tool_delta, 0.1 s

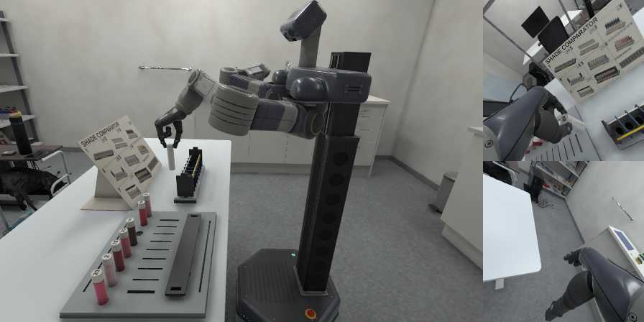R 31 285 1627, 0 100 0, -78 0 63, 96, tips 15 -12 123, 21 106 124, 4 106 125, -13 107 122, -28 104 102. L -236 290 828, 0 100 0, 100 0 3, 8, tips 15 -30 124, 15 -62 125, 7 -45 63, -10 -43 56, -22 -42 51. Base. Camera 550, 1 38 92, 100 -4 0

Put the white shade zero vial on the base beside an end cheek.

R500500500t500500500 L544520510499501500492t501489497i501509498r500500500l500500500 B500500500
